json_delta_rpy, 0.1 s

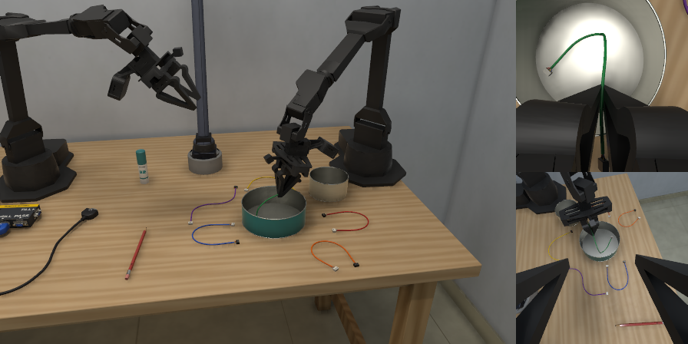R 292 -2 298, 6 66 -75, 100 -9 1, 66. L 273 192 60, 5 -17 -98, -98 -21 -2, 0. Camera 1145 66 566, -89 7 -46, 8 100 0

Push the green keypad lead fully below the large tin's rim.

{}
